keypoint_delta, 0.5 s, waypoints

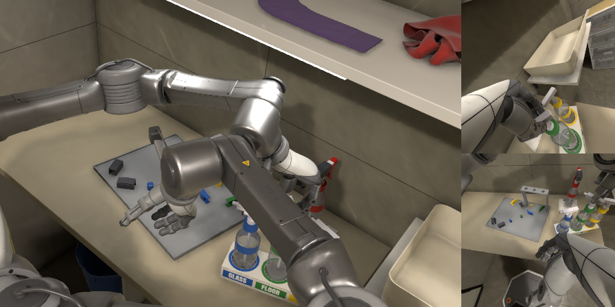R -96 678 623, -69 72 0, 60 57 56, 71, tips 11 7 134, 25 95 135, 7 94 135, -11 96 131. L 209 713 717, 2 100 -1, -98 2 -17, 11, tips 16 -35 134, 26 -62 135, 8 -61 136, -11 -47 60. Base. Camera 976, 6 63 78, 99 -10 0

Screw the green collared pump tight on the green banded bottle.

R500500500497497497503503502t500500500i500500500m500500500r500500500 L499516501511500501490500497t495480493i498510496m499509496r500500500 B500500500
